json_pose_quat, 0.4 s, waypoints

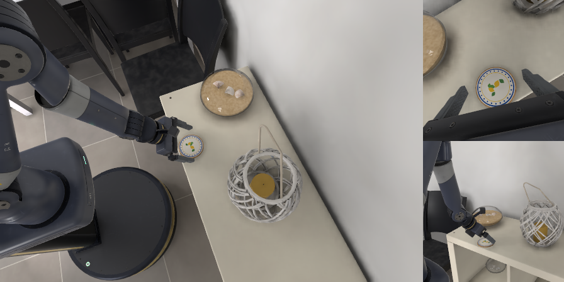R 507 34 37, 59 -17 -79, -28 -96 0, 110. Camera 511 -269 765, 9 36 -93, 93 -36 -5
{"arm": {"position": [0.507, 0.034, 0.037], "rotation": [0.048, 0.936, -0.131, 0.323], "gripper": 0.110}}

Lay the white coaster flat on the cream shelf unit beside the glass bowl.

{"arm": {"position": [0.511, 0.037, 0.012]}}
